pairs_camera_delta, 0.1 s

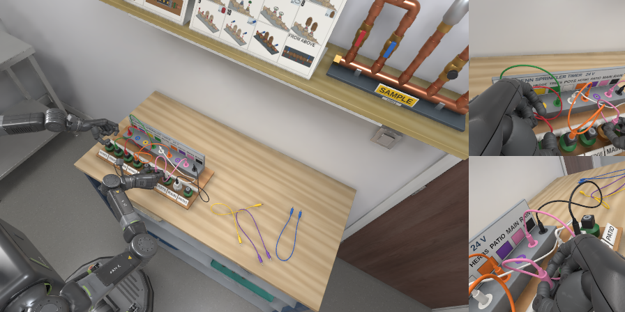R -352 63 1246, 20 -36 91, 96 27 -11, 1, tips 21 35 106, 19 56 107, 7 45 62, -10 43 56, -22 42 50. L -523 -72 1179, 53 71 46, -48 70 -53, 14, tips 17 -27 106, 18 -67 107, 7 -44 74, -10 -40 66, -21 -39 59. Base. Camera 2035, 10 -55 -83

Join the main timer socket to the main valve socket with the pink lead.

R: position x=-1 y=+2 z=+1 rotation rx=-0.3 ry=-0.2 rz=+0.1 grip=-1 thumb thumb_x=-1 thumb_y=+12 thumb_z=-6 index index_x=+2 index_y=-11 index_z=-7 middle middle_x=+0 middle_y=+0 middle_z=+0 ring ring_x=+0 ring_y=+0 ring_z=+0 little little_x=+0 little_y=+0 little_z=+0 | L: position x=+6 y=-1 z=+2 rotation rx=+1.1 ry=+0.0 rz=+1.1 grip=-3 thumb thumb_x=+0 thumb_y=-2 thumb_z=+0 index index_x=+0 index_y=+2 index_z=+0 middle middle_x=+0 middle_y=+0 middle_z=+0 ring ring_x=+0 ring_y=+0 ring_z=+0 little little_x=+0 little_y=+0 little_z=+0 | base forward=+0 left=+0 turn_left=+0.0
